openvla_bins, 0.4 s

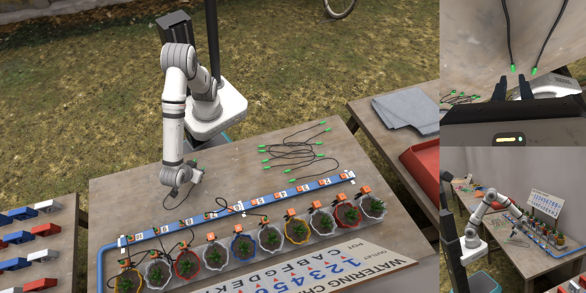R -93 101 1011, 30 0 96, -89 -36 28, 24. Base. Camera 969, -5 -52 -85

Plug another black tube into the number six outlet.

134 121 138 158 140 119 55 128 128 128
